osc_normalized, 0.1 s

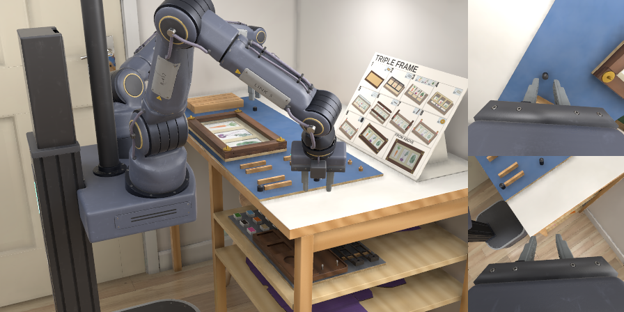R 346 -442 123, 24 41 -88, 87 -50 0, 39. L 608 466 66, -1 0 -100, -86 -50 1, 29. Camera -257 -1450 653, 35 86 -37, 92 -38 -3

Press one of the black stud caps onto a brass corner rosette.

[0.000, 0.000, 0.000, 0.000, 0.000, 0.000, 0.29, 0.000, 0.001, -0.028, 0.000, 0.000, 0.000, 0.47]
